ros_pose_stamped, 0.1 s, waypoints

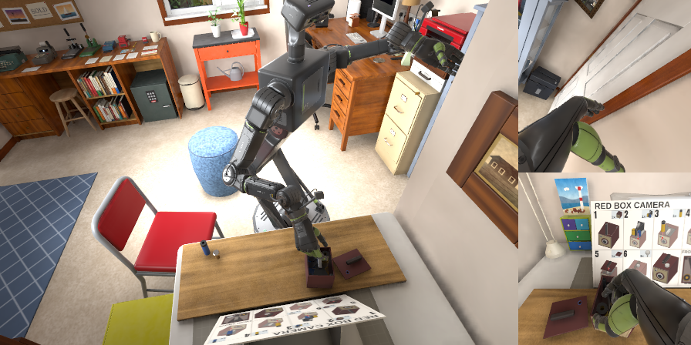R 423 -446 115, 52 30 -80, 49 -87 -1, 21, tips 15 21 124, 15 70 125, 7 43 69, -10 41 61, -21 39 55. L 539 125 552, 73 -65 -20, -60 -75 26, 96, tips 15 12 123, 21 -106 124, 4 -106 125, -13 -107 122, -28 -104 102. Base. Camera 578 -901 939, -48 53 -69, 79 61 -8
right_pose: {position: {x: 0.4234, y: -0.4462, z: 0.1148}, orientation: {x: -0.918, y: -0.238, z: -0.305, w: 0.083}}
right_gripper: {position: 0.0207}
right_thumb: {thumb_x: 0.0152, thumb_y: 0.0210, thumb_z: 0.1241}
right_index: {index_x: 0.0151, index_y: 0.0698, index_z: 0.1249}
right_middle: {middle_x: 0.0065, middle_y: 0.0434, middle_z: 0.0686}
right_ring: {ring_x: -0.0103, ring_y: 0.0411, ring_z: 0.0611}
right_little: {little_x: -0.0214, little_y: 0.0390, little_z: 0.0554}
left_pose: {position: {x: 0.5394, y: 0.1247, z: 0.5522}, orientation: {x: 0.755, y: -0.177, z: 0.555, w: 0.303}}
left_gripper: {position: 0.0960}
left_thumb: {thumb_x: 0.0150, thumb_y: 0.0120, thumb_z: 0.1231}
left_index: {index_x: 0.0211, index_y: -0.1056, index_z: 0.1242}
left_middle: {middle_x: 0.0040, middle_y: -0.1062, middle_z: 0.1253}
left_ring: {ring_x: -0.0126, ring_y: -0.1069, ring_z: 0.1215}
left_little: {little_x: -0.0282, little_y: -0.1044, little_z: 0.1022}
base: {forward: 0.0000, left: 0.0000, turn_left: 0.000}

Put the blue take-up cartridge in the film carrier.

right_pose: {position: {x: 0.4232, y: -0.4463, z: 0.1154}, orientation: {x: -0.917, y: -0.239, z: -0.309, w: 0.085}}
right_gripper: {position: 0.0175}
right_thumb: {thumb_x: 0.0148, thumb_y: 0.0243, thumb_z: 0.1241}
right_index: {index_x: 0.0150, index_y: 0.0707, index_z: 0.1252}
right_middle: {middle_x: 0.0065, middle_y: 0.0428, middle_z: 0.0726}
right_ring: {ring_x: -0.0104, ring_y: 0.0406, ring_z: 0.0617}
right_little: {little_x: -0.0210, little_y: 0.0392, little_z: 0.0561}
left_pose: {position: {x: 0.5392, y: 0.1244, z: 0.5523}, orientation: {x: 0.754, y: -0.177, z: 0.555, w: 0.303}}
base: {forward: 0.0002, left: 0.0001, turn_left: 0.000}
